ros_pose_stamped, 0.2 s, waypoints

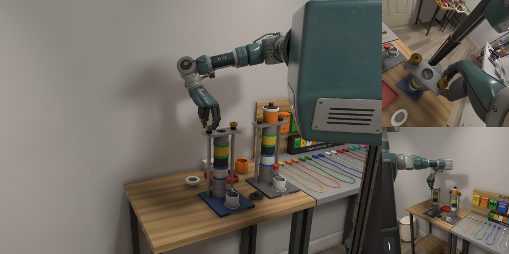R 338 -404 299, 0 -1 -100, -78 63 -1, 20, tips 14 29 124, 23 65 125, 6 64 124, -10 43 56, -22 42 51. Base. Camera 169 578 595, 22 -93 -29, -97 -23 -1
pose: {position: {x: 0.3379, y: -0.4043, z: 0.2987}, orientation: {x: -0.430, y: 0.903, z: -0.005, w: 0.000}}
gripper: {position: 0.0202}
thumb: {thumb_x: 0.0143, thumb_y: 0.0293, thumb_z: 0.1239}
index: {index_x: 0.0234, index_y: 0.0653, index_z: 0.1246}
middle: {middle_x: 0.0057, middle_y: 0.0637, middle_z: 0.1241}
ring: {ring_x: -0.0101, ring_y: 0.0435, ring_z: 0.0557}
little: {little_x: -0.0219, little_y: 0.0418, little_z: 0.0508}
base: {forward: 0.0000, left: 0.0000, turn_left: 0.000}

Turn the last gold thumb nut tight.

pose: {position: {x: 0.3372, y: -0.4046, z: 0.2980}, orientation: {x: -0.161, y: 0.987, z: -0.002, w: 0.002}}
gripper: {position: 0.0052}
thumb: {thumb_x: 0.0187, thumb_y: 0.0516, thumb_z: 0.1166}
index: {index_x: 0.0220, index_y: 0.0547, index_z: 0.1217}
middle: {middle_x: 0.0055, middle_y: 0.0552, middle_z: 0.1209}
ring: {ring_x: -0.0103, ring_y: 0.0437, ring_z: 0.0555}
little: {little_x: -0.0214, little_y: 0.0415, little_z: 0.0514}
base: {forward: -0.0002, left: 0.0001, turn_left: 0.000}
